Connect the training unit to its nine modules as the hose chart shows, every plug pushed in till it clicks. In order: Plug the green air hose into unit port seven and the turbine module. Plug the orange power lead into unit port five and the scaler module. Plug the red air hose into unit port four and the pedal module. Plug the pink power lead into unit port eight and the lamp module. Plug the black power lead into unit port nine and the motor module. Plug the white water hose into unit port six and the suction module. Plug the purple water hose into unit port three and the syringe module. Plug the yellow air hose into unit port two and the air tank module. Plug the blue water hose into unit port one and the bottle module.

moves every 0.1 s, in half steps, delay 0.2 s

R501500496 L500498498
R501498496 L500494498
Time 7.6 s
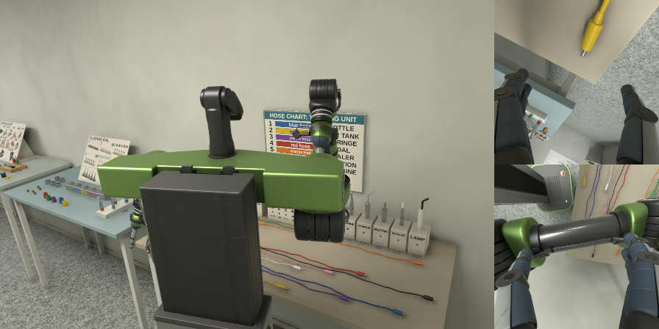C519 R547590490500600500530500596126t500425646i512574647m488574647e559615534 L353702618477588542467534412126t500575645i512426647m488426647e406672533

R501490496e500494500 L500488498e500490502
R503480497e500484500 L501478496e500480502
R503470497e500474498 L501468496e502468500
R503460497e500464498 L503458497e502458500
R501450496e500454500 L503448497e500450502
R501442496e500444500 L502440499e499446504
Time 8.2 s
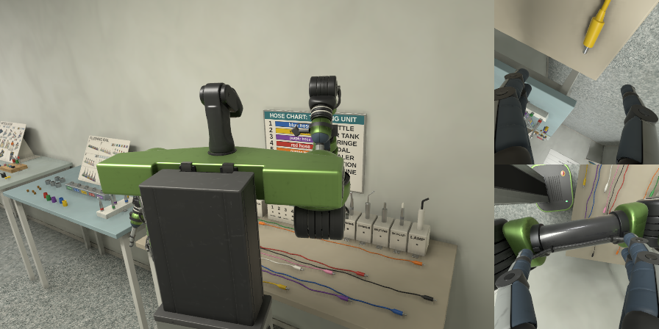C519 R547587490500600500530500596126t500425646i512574647m488574647e559612534 L353700618477588542467534412126t500575645i512426647m488426647e405669534

R501440496e500442500 L500436498e499446504
R501444496e500448500 L500442498e499448504
R503448497e500452500 L501446496e500450502
R503450497e500454500 L501448496e500450502
R503452497e500456500 L500450498e500450502
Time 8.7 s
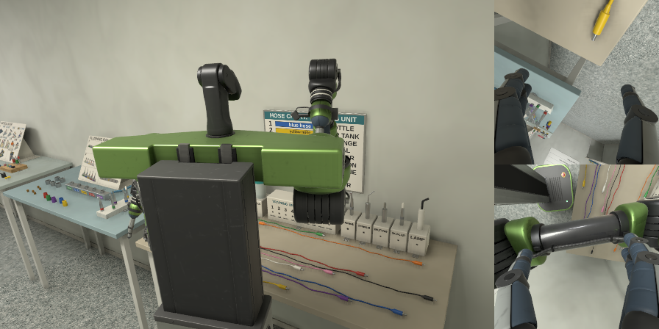C519 R547573490500600500530500596126t500425646i512574647m488574647e559597534 L353686618477588542466534412126t500575645i512426647m488426647e405656534

R501454496e500458500 L500452498e500450502
R501452496e500456500 L502450499e501450502
R501452496e500456500 L503448497e501450502
R503452497e500456500 L503450497e501450502
R503454497e500458498 L501450496e500450502
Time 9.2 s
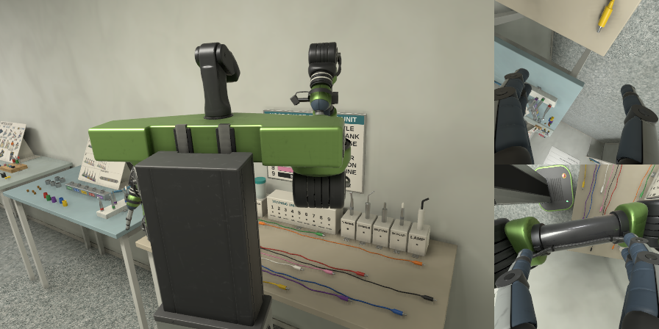C519 R547564490500600500530500596126t500425646i512574647m488574647e559589534 L353677618477588542467534412126t500575645i512426647m488426647e405647534

R503450497e500454500 L500448498e500448502
R501450496e500454500 L500448498e500448502
R501452496e500454500 L500450498e500448502
R501450496e500454500 L501448496e501448502
R501448496e500452500 L501446496e501448502
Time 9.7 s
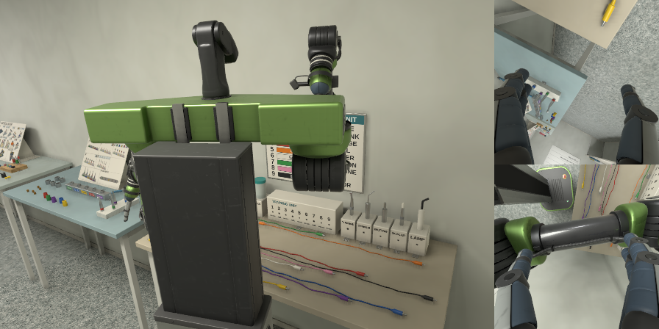C519 R547553490500600500530500596126t500425646i512574647m488574647e559578534 L353666618477588542467534412126t500575645i512426647m488426647e405636534

R503450495e500454500 L503448497e501448502
R503452495e500456498 L503450497e501448502
R503450497e500454500 L503446497e501446502
R501446496e500450500 L500444498e500446502
R501448496e500450500 L500444498e499446504
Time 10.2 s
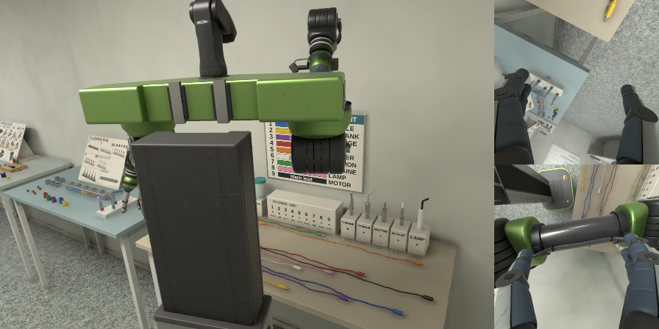C519 R547542490500600500530500596126t500425646i512574647m488574647e559567534 L353655618477588542467534412126t500575645i512426647m488426647e405625534

R501450496e500454500 L500448498e500448502
R503452497e500456500 L501450496e501448502
R503452497e500456500 L503450497e501448502
R503454495e500458498 L503452497e502448500
R501460494e500464498 L503458497e502448500
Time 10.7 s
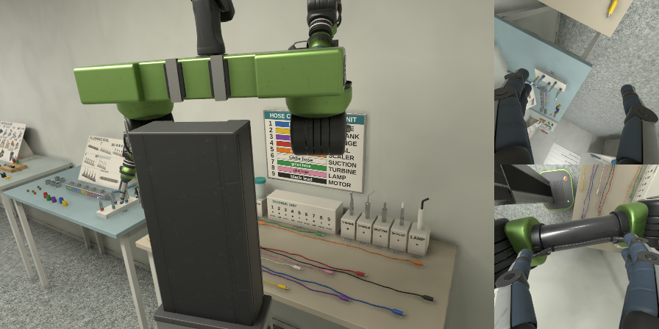C519 R547529490500600500530500596126t500425646i512574647m488574647e559553534 L353642618477588542467534412126t500575645i512426647m488426647e405612534

R501470494e499474498 L501468496e502460500
R501480496 L501478496e500474502
hold
hold
R503498497
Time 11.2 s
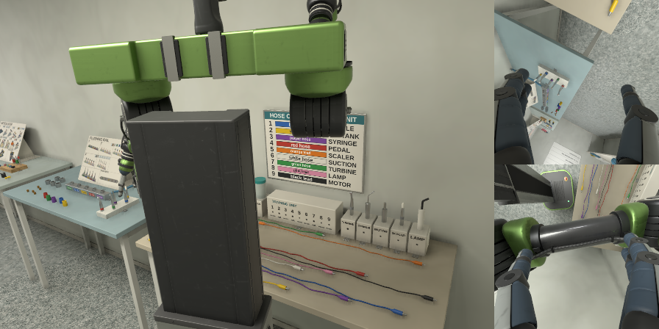C519 R547523490500600500530500596126t500425646i512574647m488574647e559548534 L353635618477588542467534412126t500575645i512426647m488426647e406604533

hold
hold
hold
hold
hold
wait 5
